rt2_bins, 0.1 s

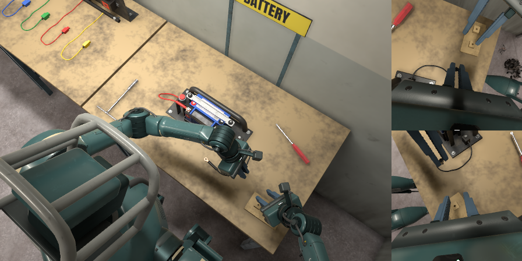R 374 -257 870, 21 58 -79, 93 -37 -2, 32. L 393 -160 892, 4 -45 -89, -100 -9 0, 9. Base. Camera 115 -216 1861, 29 26 -92, 61 -79 -4

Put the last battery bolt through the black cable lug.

0 128 148 125 131 127 134 181 135 145 136 127 129 131 255 128 128 128
